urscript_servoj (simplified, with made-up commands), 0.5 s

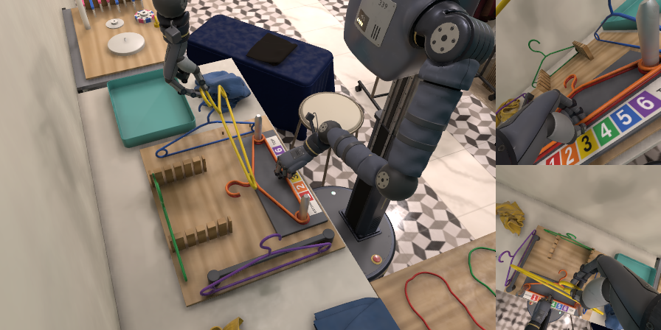R joints 101 15 -100 65 108 -83 62, 577 -18 464, -59 24 -77, 78 -10 -62, 4, tips 15 36 124, 24 55 125, 7 55 124, -10 43 56, -22 42 51. L joints 26 23 -99 98 -21 -74 102, 327 12 49, 10 -4 -99, -99 7 -10, 4, tips 15 -37 124, 24 -56 125, 6 -55 125, -10 -43 55, -22 -42 51. Torso joints 922. Base. Camera 752 750 1111, -23 -59 -77, -93 37 0
right: servoj([1.7698, 0.2548, -1.7506, 1.1292, 1.8896, -1.4422, 1.0762])
right: rq_move(245)
right: set_thumb([0.015, 0.036, 0.124])
right: set_index([0.024, 0.055, 0.125])
right: set_middle([0.007, 0.055, 0.124])
right: set_ring([-0.010, 0.043, 0.056])
right: set_little([-0.022, 0.042, 0.051])
left: servoj([0.4548, 0.3942, -1.7249, 1.7023, -0.3749, -1.2952, 1.7734])
left: rq_move(246)
left: set_thumb([0.015, -0.037, 0.124])
left: set_index([0.024, -0.056, 0.125])
left: set_middle([0.006, -0.055, 0.125])
left: set_ring([-0.010, -0.043, 0.055])
left: set_little([-0.022, -0.042, 0.051])
set_torso([0.922])
set_base([0.000, 0.000, 0.0000])

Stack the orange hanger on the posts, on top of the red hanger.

right: servoj([1.7710, 0.2546, -1.7498, 1.1281, 1.8912, -1.4448, 1.0757])
right: rq_move(255)
right: set_thumb([0.017, 0.052, 0.119])
right: set_index([0.022, 0.047, 0.122])
right: set_middle([0.006, 0.048, 0.121])
left: servoj([0.4574, 0.3939, -1.7292, 1.7008, -0.3747, -1.2948, 1.7773])
left: rq_move(214)
left: set_thumb([0.015, -0.030, 0.124])
left: set_index([0.023, -0.063, 0.126])
left: set_middle([0.006, -0.063, 0.125])
left: set_ring([-0.010, -0.043, 0.057])
left: set_little([-0.021, -0.041, 0.053])
